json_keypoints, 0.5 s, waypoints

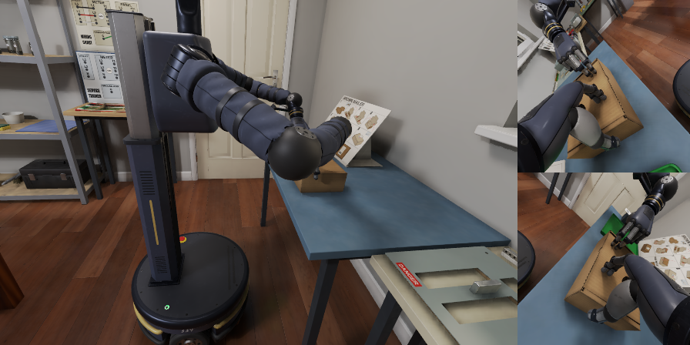R 460 -100 826, 6 11 -99, -5 99 11, 76, tips 15 1 124, 23 91 125, 7 93 125, -10 41 66, -21 39 60. L 458 102 826, 6 -11 -99, 2 99 -11, 76, tips 15 -1 125, 23 -91 126, 6 -93 125, -10 -40 66, -21 -39 60. Base. Camera 148 -846 1182, 14 89 -44, 99 -13 6
{"right": {"points": [452.3, -113.9, 944.9, 462.4, -148.0, 820.7, 457.8, -52.5, 831.3], "thumb": [15.0, 0.7, 124.2], "index": [23.4, 91.0, 124.9], "middle": [6.7, 92.7, 124.9], "ring": [-9.6, 40.6, 65.8], "little": [-21.3, 39.3, 59.8]}, "left": {"points": [449.9, 115.7, 945.2, 458.8, 149.9, 820.9, 456.4, 54.5, 831.5], "thumb": [15.1, -0.9, 124.5], "index": [23.5, -91.1, 125.6], "middle": [6.3, -92.8, 124.9], "ring": [-9.6, -39.9, 65.8], "little": [-21.5, -39.3, 59.9]}, "base": [0.0, 0.0, 0.000]}

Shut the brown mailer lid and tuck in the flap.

{"right": {"points": [457.4, -118.8, 968.6, 466.2, -156.3, 845.0, 462.4, -59.5, 853.6], "thumb": [14.8, 1.2, 124.0], "index": [24.6, 93.2, 125.3], "middle": [6.1, 92.8, 125.9], "little": [-21.2, 39.3, 59.9]}, "left": {"points": [450.9, 125.3, 970.5, 456.8, 161.0, 846.3, 461.1, 64.9, 856.5], "thumb": [14.8, -1.3, 124.5], "index": [24.4, -93.1, 125.6], "middle": [6.3, -92.8, 125.9], "ring": [-9.7, -39.8, 65.7], "little": [-21.3, -39.3, 60.0]}}
